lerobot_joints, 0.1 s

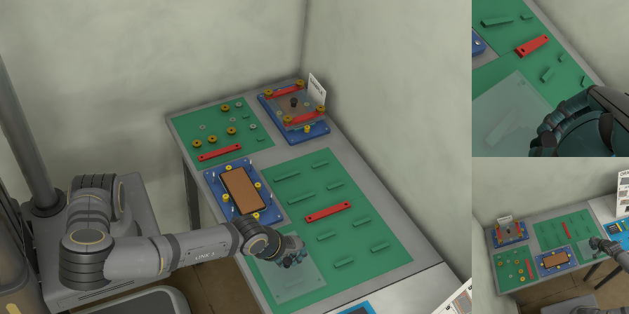R joints 108 60 82 123 -73 32 9, 424 -196 835, 0 0 -100, 100 6 0, 13, tips 13 26 104, 18 51 105, 3 51 105. Torso joints 475. Base. Camera 89 -765 1923, 23 62 -75, 94 -35 0
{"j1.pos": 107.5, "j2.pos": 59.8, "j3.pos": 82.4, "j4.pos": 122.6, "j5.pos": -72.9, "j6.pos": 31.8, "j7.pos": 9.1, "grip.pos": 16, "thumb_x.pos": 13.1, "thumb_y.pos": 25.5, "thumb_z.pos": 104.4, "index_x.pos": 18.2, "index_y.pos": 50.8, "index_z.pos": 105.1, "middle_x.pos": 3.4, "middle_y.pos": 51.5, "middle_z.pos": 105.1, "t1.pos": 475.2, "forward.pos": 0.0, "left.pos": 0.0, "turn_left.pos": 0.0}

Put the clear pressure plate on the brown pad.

{"j1.pos": 109.8, "j2.pos": 59.6, "j3.pos": 88.3, "j4.pos": 122.6, "j5.pos": -69.7, "j6.pos": 36.2, "j7.pos": 8.2, "grip.pos": 0, "thumb_x.pos": 14.0, "thumb_y.pos": 34.8, "thumb_z.pos": 102.0, "index_x.pos": 17.2, "index_y.pos": 44.8, "index_z.pos": 103.1, "middle_x.pos": 3.5, "middle_y.pos": 47.5, "middle_z.pos": 103.1, "t1.pos": 475.3, "forward.pos": 0.0, "left.pos": 0.0, "turn_left.pos": 0.0}
